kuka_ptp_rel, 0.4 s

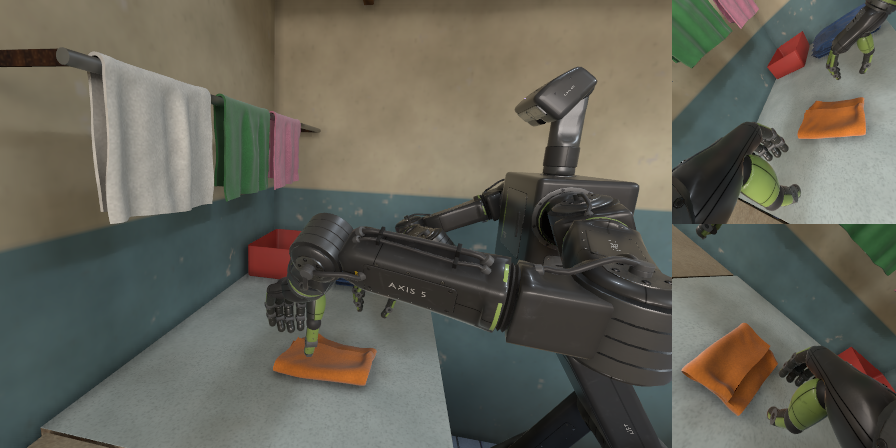R joints 65 3 -88 111 18 -105 92, 408 94 114, 19 1 -98, 98 6 19, 45, tips 15 17 125, 21 76 125, 4 77 126, -12 77 121, -27 79 109. L joints 68 75 -63 88 114 -65 -47, 487 384 192, 5 -7 -100, -61 79 -9, 49, tips 14 -15 125, 21 -79 125, 4 -79 125, -13 -80 121, -28 -82 109. Torso joints 463. Base. Camera 325 858 487, 23 -95 -21, -97 -24 4

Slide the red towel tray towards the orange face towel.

R: PTP_REL {A1 1.50, A2 9.35, A3 2.87, A4 6.04, A5 1.99, A6 3.72, A7 -4.29}
R: GRIP(45.7)
L: PTP_REL {A1 -0.07, A2 0.03, A3 -0.02, A4 -0.03, A5 0.06, A6 0.06, A7 -0.11}
L: GRIP(49.4)
